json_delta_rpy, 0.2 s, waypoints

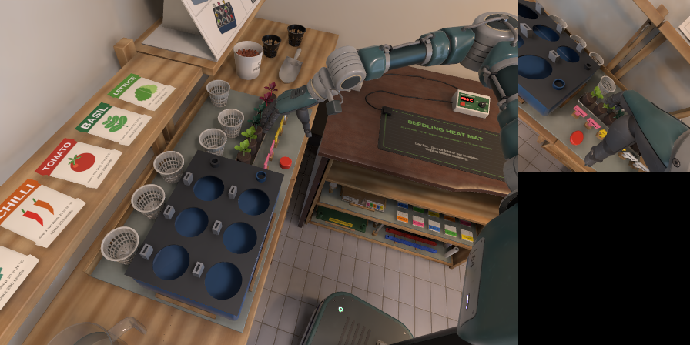R 533 -229 162, -1 0 -100, 93 37 -1, 96, tips 15 -12 123, 21 106 124, 4 106 125, -13 107 122, -28 104 102. Base. Camera 344 303 731, 26 -53 -81, -87 -50 5

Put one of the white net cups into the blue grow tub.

{"arm": {"position": {"x": 1.1, "y": 0.0, "z": -0.2}, "thumb": {"thumb_x": -0.1, "thumb_y": 0.1, "thumb_z": 0.0}, "index": {"index_x": 0.0, "index_y": -0.1, "index_z": 0.0}, "middle": {"middle_x": 0.0, "middle_y": -0.1, "middle_z": 0.0}, "ring": {"ring_x": 0.0, "ring_y": -0.1, "ring_z": 0.0}, "little": {"little_x": 0.0, "little_y": -0.1, "little_z": 0.0}}, "base": {"forward": 38.9, "left": -10.4, "turn_left": 0.0}}
